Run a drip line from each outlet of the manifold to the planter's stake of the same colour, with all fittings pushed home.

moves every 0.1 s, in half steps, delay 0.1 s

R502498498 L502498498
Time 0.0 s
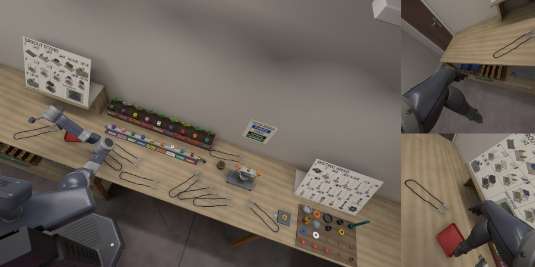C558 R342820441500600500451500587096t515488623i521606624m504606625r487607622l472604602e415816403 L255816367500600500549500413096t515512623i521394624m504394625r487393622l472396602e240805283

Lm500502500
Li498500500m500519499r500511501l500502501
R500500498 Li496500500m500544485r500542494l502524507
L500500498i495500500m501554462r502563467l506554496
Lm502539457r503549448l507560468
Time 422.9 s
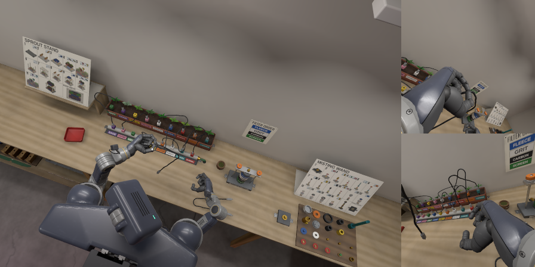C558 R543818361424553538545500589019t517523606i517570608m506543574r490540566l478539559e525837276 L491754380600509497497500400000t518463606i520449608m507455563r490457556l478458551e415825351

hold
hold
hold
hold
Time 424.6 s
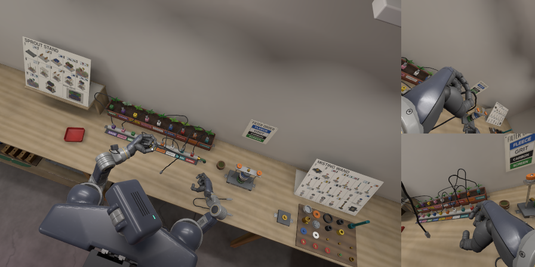C558 R543818362424553537544501590019t517523606i517570608m506543574r490540566l478539559e524837276 L491754380600509497497500400000t518463606i520449608m507455563r490457556l478458551e415825351

R441516514502482513500
R430522518502480514500
R427524522503480517500
R427526522501478516500
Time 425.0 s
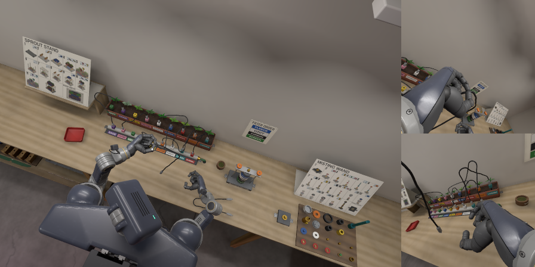C558 R528822365414544526530503595019t517523606i517570608m506543574r490540566l478539559e523837272 L491754380600509497497500400000t518463606i520449608m507455563r490457556l478458551e415825351

R429528524501478516500
R430528526501478516500
R430526528499478516500
R426520528498480514500
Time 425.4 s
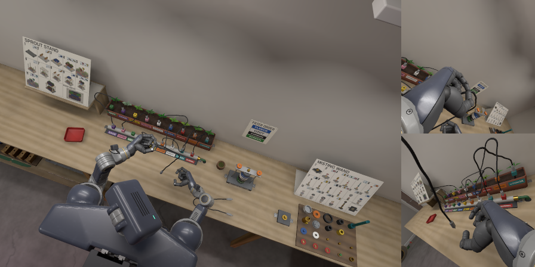C558 R514827370407533512515505599019t517523606i517570608m506543574r490540566l478539559e525837272 L491754380600509497497500400000t518463606i520449608m507455563r490457556l478458551e415825351

R427512524498484512500
R440504516499492508500
R460498507500498502500
R482498501
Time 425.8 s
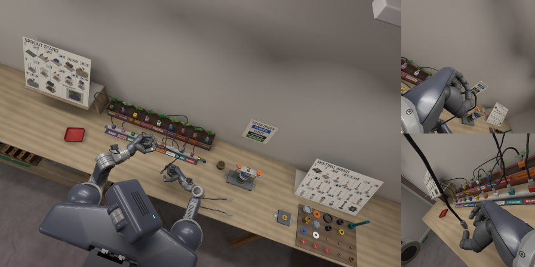C558 R499830375403525500502507600019t517523606i517570608m506543574r490540566l478539559e528838276 L491754380600509497497500400000t518463606i520449608m507455563r490457556l478458551e415825351

R496498497500500500500
hold
hold
hold
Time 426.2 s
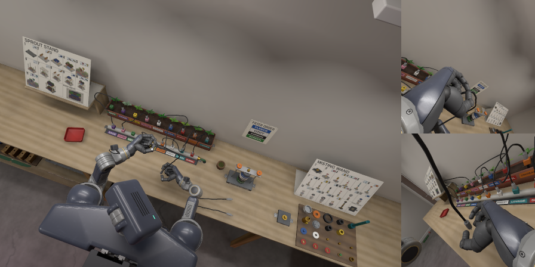C558 R496830375403525500502507600019t517523606i517570608m506543574r490540566l478539559e528838276 L491754380600509497497500400000t518463606i520449608m507455563r490457556l478458551e415825351

hold
R498498500502500498500t501505500i501495500
R496496499
R496496499502500498500i500495500
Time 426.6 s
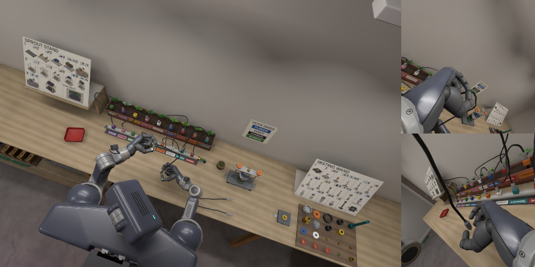C558 R496830376403525500502507600017t517524606i517569608m506543574r490540566l478539559e528838276 L491754380600509497497500400000t518463606i520449608m507455563r490457556l478458551e415825351

Rt500502500i500495500
R500498498i501495500
Rt500502500i501495500
Rt500503500i500495500
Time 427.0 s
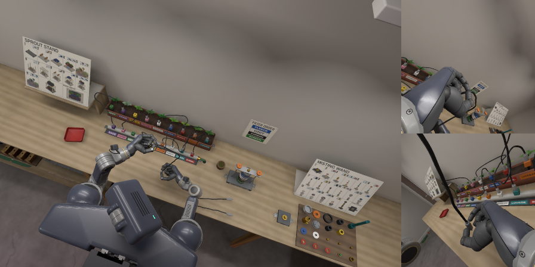C558 R496830376403526500502506600009t517529606i518562608m506543574r490540566l478539559e528838276 L491754380600509497497500400000t518463606i520449608m507455563r490457556l478458551e415825351

Rt500504500i500495500
Rt500504500i500495500
Rt500502499i500497499
Rt501508495i502492494m500500498r500500498l501500498
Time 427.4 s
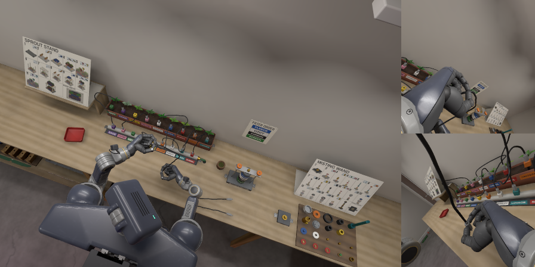C558 R496830376403526500502506600003t517532607i518557609m506543574r490540566l478539559e528838276 L491754380600509497497500400000t518463606i520449608m507455563r490457556l478458551e415825351

Rt502515491i503486490m500500497r500500497
Rt502516491i503485489m500500497r500500497l501500497
Rt502517491i503483489m500500497r500500497
R500498498m500500497r500500497l501500498
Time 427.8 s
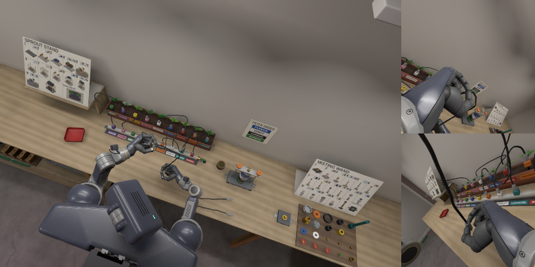C558 R496830376403526500502506600002t518534606i519557608m506543571r490540563l479539557e528838276 L491754380600509497497500400000t518463606i520449608m507455563r490457556l478458551e415825351

R502484498m500500497r500500497l500501498 L502506498500498500500
R504466499i503483489m500500497r500500497l500500498 L504514501500498502500
R512440502504498503500m500500497l500500498 L508528503500496502500
R522418504505498507500m500500497r500501497l500501498 L512544510497494504500
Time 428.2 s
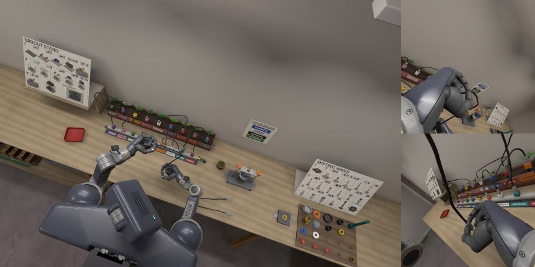C558 R496826376403526500502506600001t518534606i519557608m506543567r490540560l479540554e529838277 L492756380600509498498500400000t518463606i520449608m507455563r490457556l478458551e416826350

R532410506506496509500 L516558513497494506500
R535408506510494512500m500501498l500501499 L520568516497492506500
R539406507512494512500 L520570516497492506500
R543404508510494512500m500501498r500501499l500501499 L520570516499492506500
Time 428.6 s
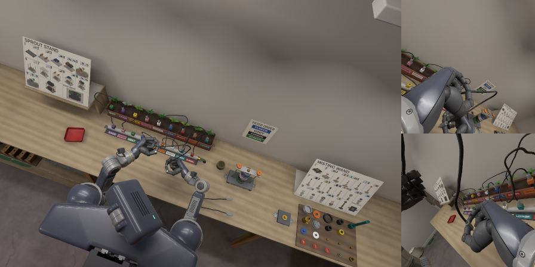C558 R503804377402518498498499600001t518534606i519557608m506544564r490541557l478541552e533837291 L496770384599513503504498400000t518463606i520449608m507455563r490457556l478458551e421835330

R542404505509496506500 L518568515499492506500
R538404505508498499500 L516568515499494506500
R531404499505502493500r499501499 L512568512499494506500
R523406496501506484500 L510568510501494506500
